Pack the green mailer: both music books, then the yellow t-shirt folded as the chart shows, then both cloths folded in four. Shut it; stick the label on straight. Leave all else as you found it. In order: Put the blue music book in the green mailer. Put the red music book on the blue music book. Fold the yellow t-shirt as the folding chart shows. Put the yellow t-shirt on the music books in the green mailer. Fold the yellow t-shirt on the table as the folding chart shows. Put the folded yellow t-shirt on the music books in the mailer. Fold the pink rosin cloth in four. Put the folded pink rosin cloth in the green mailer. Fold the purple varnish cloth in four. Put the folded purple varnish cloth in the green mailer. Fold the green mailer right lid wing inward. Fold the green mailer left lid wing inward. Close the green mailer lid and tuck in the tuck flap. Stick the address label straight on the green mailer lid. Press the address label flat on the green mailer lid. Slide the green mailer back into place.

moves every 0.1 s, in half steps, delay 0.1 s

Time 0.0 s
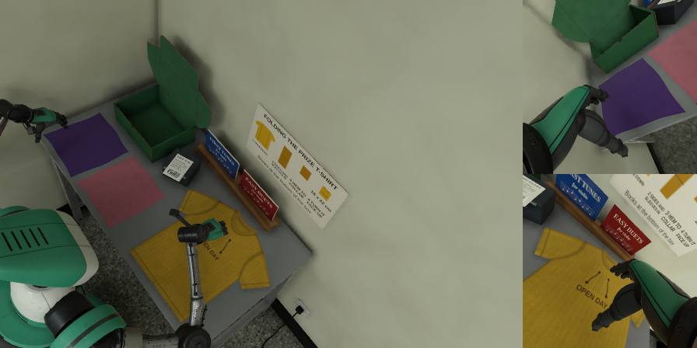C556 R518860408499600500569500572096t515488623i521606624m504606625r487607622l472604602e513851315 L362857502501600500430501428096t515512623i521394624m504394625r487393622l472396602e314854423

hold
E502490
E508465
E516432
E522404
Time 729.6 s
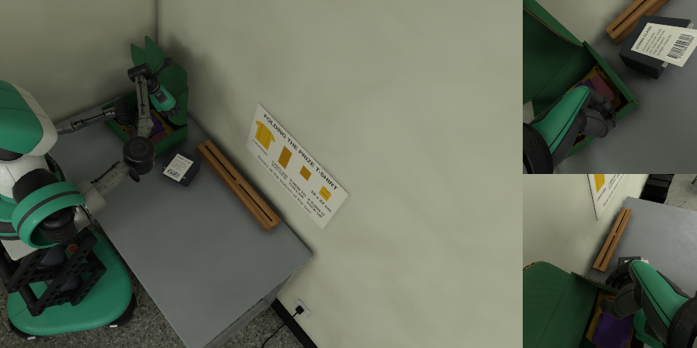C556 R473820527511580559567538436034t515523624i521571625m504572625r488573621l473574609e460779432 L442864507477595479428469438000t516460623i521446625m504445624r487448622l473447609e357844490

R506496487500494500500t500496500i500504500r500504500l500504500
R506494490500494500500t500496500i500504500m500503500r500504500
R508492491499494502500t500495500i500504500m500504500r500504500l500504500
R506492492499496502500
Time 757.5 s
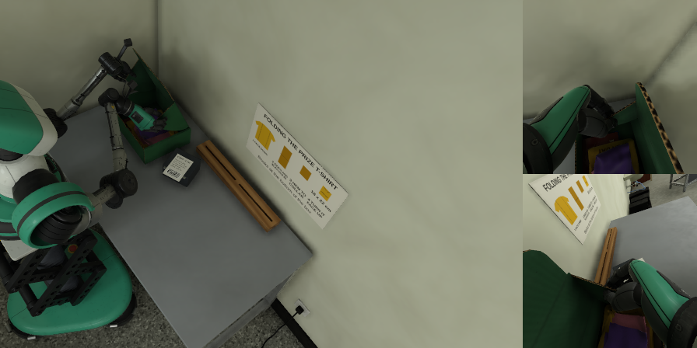C556 R465831516559553561559523422000t517543622i520555625m505558625r487561622l472555609e441821429 L429828566558577527567474430000t515461624i519449625m504448624r488447621l473450609e364839496

R495510496 L495502496
hold
hold
hold
R498508496503500500500t504523488i500488495m500492496 L497500497502498494500
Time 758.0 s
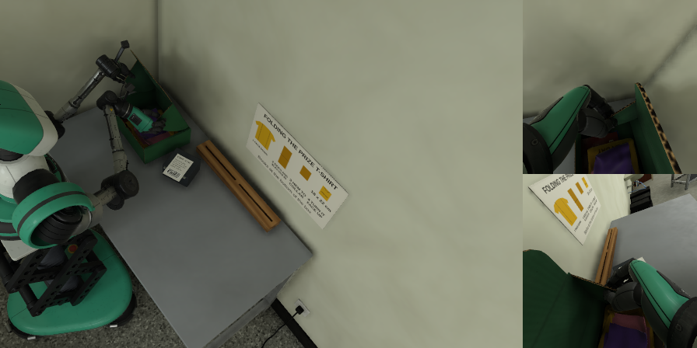C556 R464832516560552561559523423000t517543622i520556625m505558625r487561622l472555609e442822429 L428829566559576527566474430000t515461624i519449625m504448624r488447621l473450609e363840495

R495514493e508502494 L492506494505498491500t507468483i501511495r500503499
R492518491503500497500e512502492 L488512492506500490500
R492520491503500497500e511504491 L487514491508500488500
R489522491503498497500e503514487 L485518490509500487500
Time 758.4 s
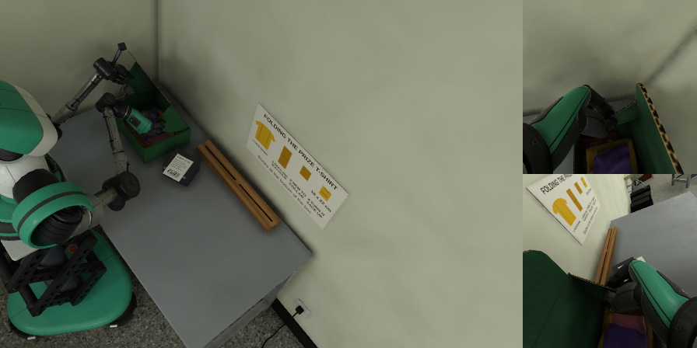C556 R463834514561549562560523423000t516543622i521555625m504558625r487562622l472555609e444822427 L427830565563572530565473429000t516461624i521449625m504448624r488448621l473450609e359844491

R488524490503498497500e497520485 L485518487510500485500
R491524489504498495500e492524485 L485518487510500485500
R491524489504498495500e487526484 L485518487510498485500t506467483i499512495
R491526489503498497500e485526484 L486518488510498488500e455514475
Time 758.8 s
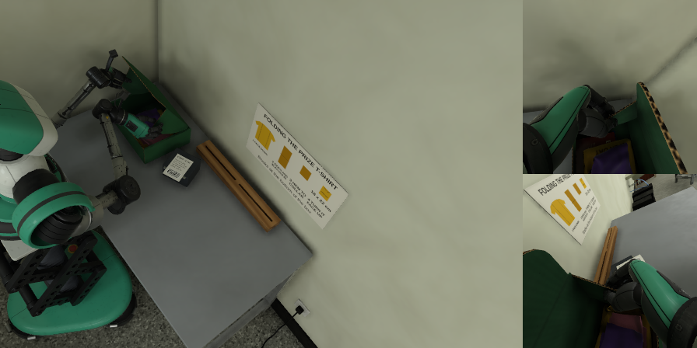C556 R461838512562545565562523425000t516543622i521555625m504559625r487562622l472555609e443827424 L424834562570562536562472427000t516461624i521449625m504448624r488448621l473450609e351848484

R492526491503500497500e483526483 L488520490509500487500e450512481
R491528492504500498500e480526483 L489520491509500487500e454510477
R491530492504498498500e479528482 L489520491509500487500i498513494
R492530491503498497500e479526482 L491518492509500487500
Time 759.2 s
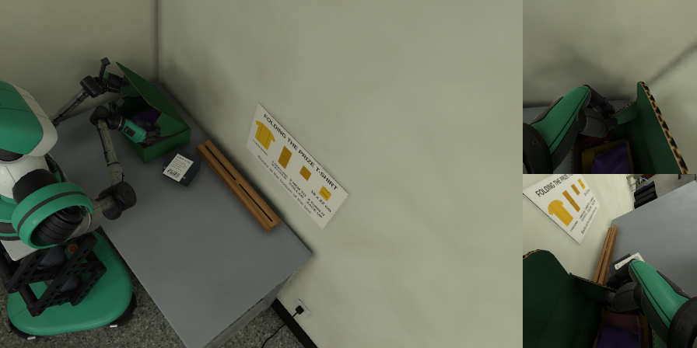C556 R459842511563542566563523426000t516543622i521555624m504559625r487562622l472555609e439832421 L422838561574555540561472426000t516461624i522449625m504448624r488448621l473450609e342851479

R494528492503498497500e480524483 L491518492508500488500
R494522495e482520487 L492514494506500490500
R497518497501500498500e485514490 L495510496504500493500
R498512499500500500500
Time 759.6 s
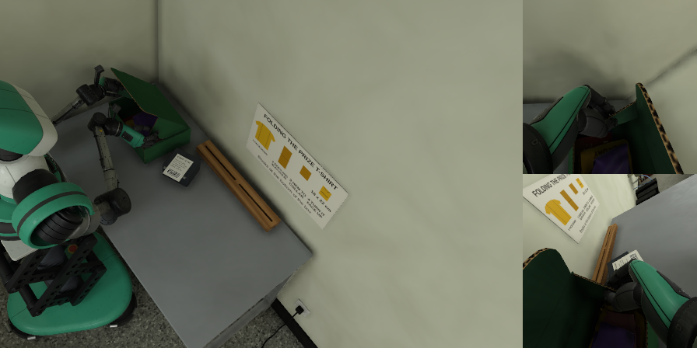C556 R458846509563538568564523427000t516543622i521555625m504559625r487562622l472555609e436836418 L420841559577548542559472424000t516461624i522449625m504448624r488448621l473450609e337852475

hold
L500498500501500498500
hold
hold
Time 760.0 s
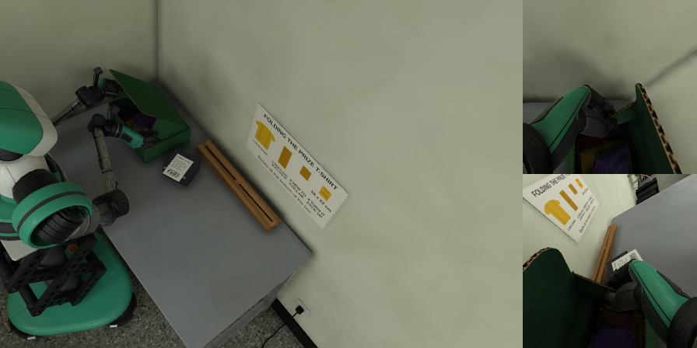C556 R458846509563538568564523427000t516543622i521555625m504559625r487562622l472555609e435836418 L420842559577547543559472424000t516461624i522449625m504448624r488448621l473450609e336852474

R500500500500500500500
hold
hold
hold
R500500500500500500500
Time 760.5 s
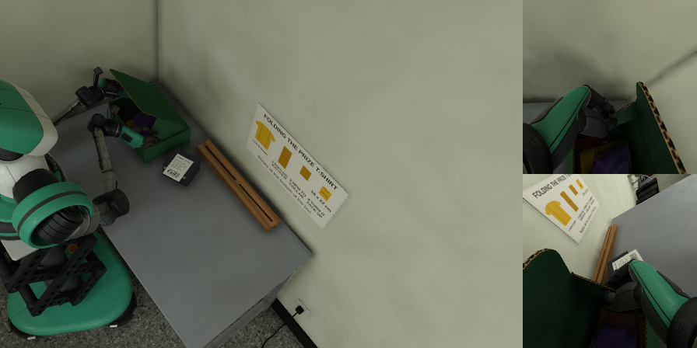C556 R458846509564537568564523427000t516543622i521555625m504559625r487562622l472555609e435836418 L420842560577547543559472424000t516461624i522449625m504448624r488448621l473450609e336852474

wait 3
Rt504521490i499489496 Lt505468483m500506497r501502500
Rt502511496i500495498m500496498r500499500 Lt502484494i499506498m500503499r500501500
Rt500501500i500499500m500499500 Lt500501500i500499500m501500500r499500500
Rt500501500 Lm500499500r500499500l500499500
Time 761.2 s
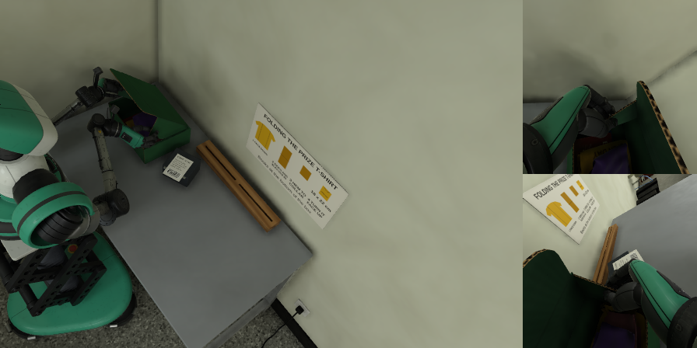C556 R458845509564536568564523427000t516542622i521555625m504559625r487562622l472555609e435836418 L420842560577547543559472424000t516462624i522448625m504448624r488448621l473450609e336852474

Ri500499500m500499500 Lt500501500i500498500m500498500r500498500l500498500
Lt500501500m500498500r500497500l500497500
Rt500502499i500500499m500500499r500501500 Lt500500499m500499500r500499500l500498500
Rt500500498i500502499m500502499r500503500l500502500 Lt500503500i500497500m500496500r500496500l500496500
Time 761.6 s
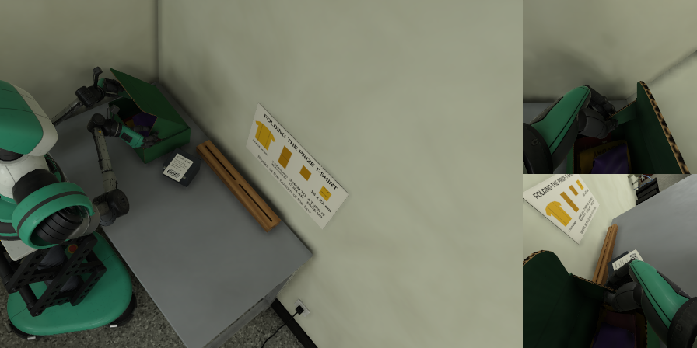C556 R458846509564537568564523427002t516541623i521556625m504559626r487562622l472555609e435836418 L420842559578546543558472424004t516464624i522446626m504445624r487445621l473448609e336852474

R500500500 Li500497499
Rm500502500 Li500497499
Rt500498500i499503500m500503500r500502500l500503500
Rm500503500r500501500l500503500 Lt500503500i500495500m500496500r500496500l499492500
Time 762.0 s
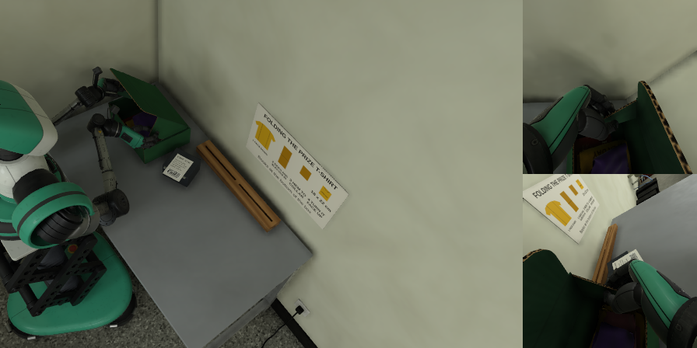C556 R458846509564537568564523427004t516541621i521558624m504562625r487565622l472557609e435836418 L420842559578546543558472424009t516466624i522442625m504441624r488441621l473444609e336852474

Rt500498501i500502500m500501500r500499500 Li499496501r500495500l499491500
Rm500499500 Lm500497501r500496500l500494500
Rt500495501i501502500m500499500r500500499l500506500 Li499499500l501496500
Rt500492502i500504501m500501500l500507500 Lt500503500i499497500m500497501r500498500l501496500
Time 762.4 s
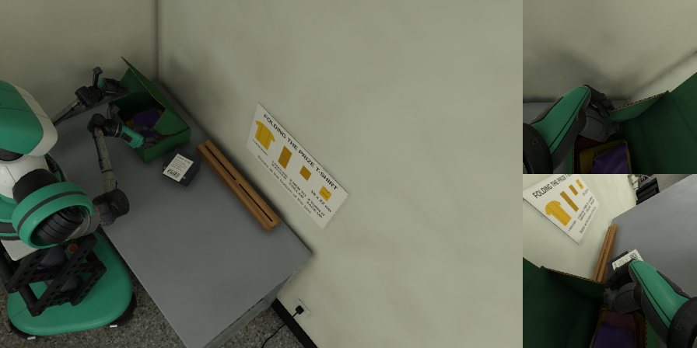C556 R458846509564537568564523427009t516538622i521561624m504563625r487564622l472561609e435836418 L420842560578546543558472424017t515469624i521437626m504437625r488437621l472436609e336852474

Rt499492502r501501500l500506500
Rl500503500 Li500497500
hold
R500502497t500497500i500502500m500502500r500501500l500502500 L498498499t500501500i500499499m500499499r500498500l500499500
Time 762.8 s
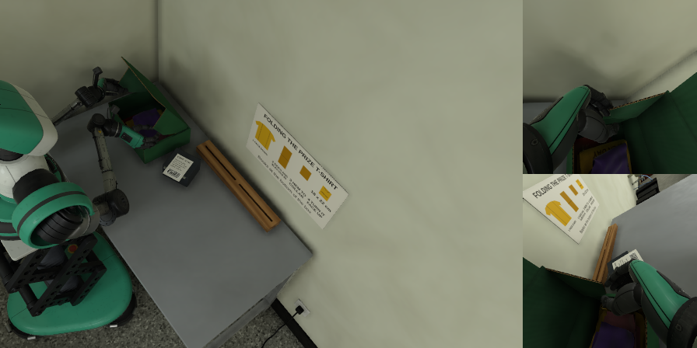C556 R458846509564537568564523427019t515530624i521564625m504565625r488566622l472567609e435836418 L420842559578546543558472424022t515471624i521433626m504435626r487435621l473433609e336852474

R498504493499500502500t500499500i500501500m500501500r500500499l500501500 L495496496r500499500
R492502485497500503500t500497500i500502500m500502500r500502500l500502500 L488492492t500502500m500498500r500498500l500498500
R486494480t500499500i500501500m500501500r500501500l500501500e511504491 L479488487t500502500i500499500r500498500l500498500
R481488476t500497500i500502500m500502500r500502500l500502500e516502490 L473484485i500500501
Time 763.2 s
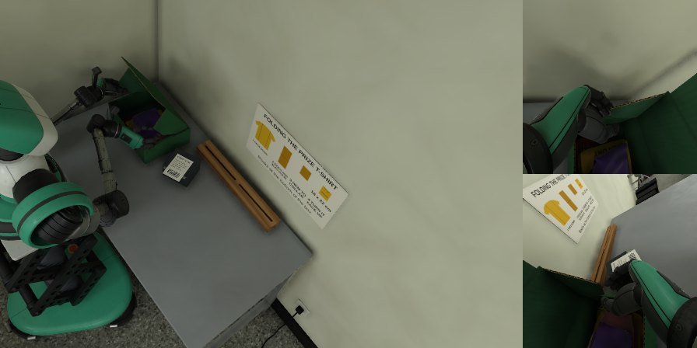C556 R456846507563539567564523427023t515528624i521566625m504566625r488567622l472569609e436837416 L418840558578546542558472424026t515473624i521432625m504433625r487433621l473431609e335852473

R480484475t500499500i500501500m500501500l500501500e516500490 L472482484t500502500m500498500r500498500l500498500
R481488476t500498500i500502500m500502500r500502500l500502500e505506488 L475484486
R484490481m500501500l500501500e490512487 L481486492m500499500
R491496489500500500500e486512488 L488492495
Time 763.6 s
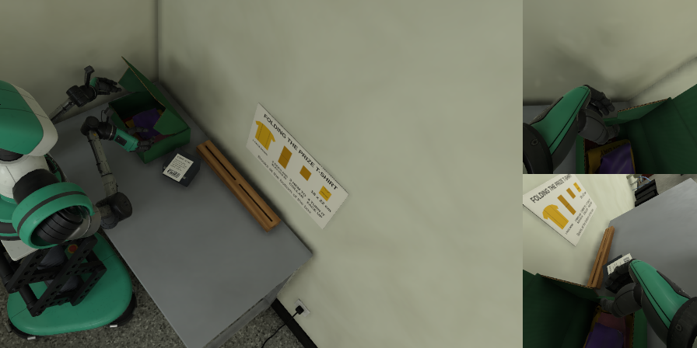C556 R453843502563539567564523427027t515526624i521568625m504568625r488568622l472570609e437838414 L413838555578546543558472424028t515474624i521432626m504432625r487431621l473429609e331852471

R495496496
L498500499
hold
hold
